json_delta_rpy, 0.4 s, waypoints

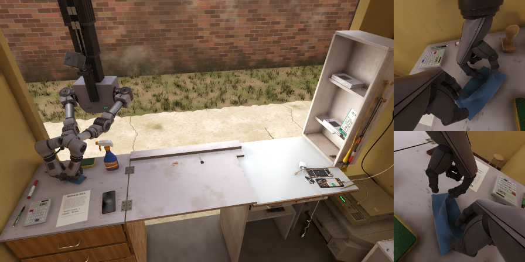R 642 -61 44, -44 7 -90, 87 30 -40, 26, tips 15 26 124, 22 68 125, 5 68 125, -11 40 66, -27 37 60. L 680 36 66, -28 11 -95, -70 65 29, 25, tips 15 -27 125, 22 -67 126, 5 -67 125, -11 -40 66, -27 -37 59. Base. Camera 1702 721 1086, -82 3 -57, 3 100 0

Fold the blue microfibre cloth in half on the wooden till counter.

{"right": {"position": {"x": -0.1, "y": -0.8, "z": -1.8}, "rotation": {"roll": 0.0, "pitch": -0.1, "yaw": 0.0}, "thumb": {"thumb_x": -0.3, "thumb_y": 0.1, "thumb_z": -0.1}, "index": {"index_x": 0.4, "index_y": -0.1, "index_z": 0.0}, "middle": {"middle_x": 0.0, "middle_y": 0.0, "middle_z": -0.4}, "ring": {"ring_x": -0.2, "ring_y": -0.1, "ring_z": 0.0}, "little": {"little_x": -0.2, "little_y": 0.5, "little_z": 0.0}}, "left": {"position": {"x": -1.7, "y": -7.7, "z": -13.2}, "rotation": {"roll": -0.9, "pitch": -3.5, "yaw": -4.1}, "thumb": {"thumb_x": -0.5, "thumb_y": -0.4, "thumb_z": 0.3}, "index": {"index_x": 0.4, "index_y": 0.0, "index_z": 0.0}, "middle": {"middle_x": 0.0, "middle_y": 0.0, "middle_z": 0.2}, "ring": {"ring_x": -0.4, "ring_y": -0.1, "ring_z": -0.8}, "little": {"little_x": 0.1, "little_y": 0.2, "little_z": -0.4}}, "base": {"forward": -0.1, "left": 0.0, "turn_left": 0.0}}
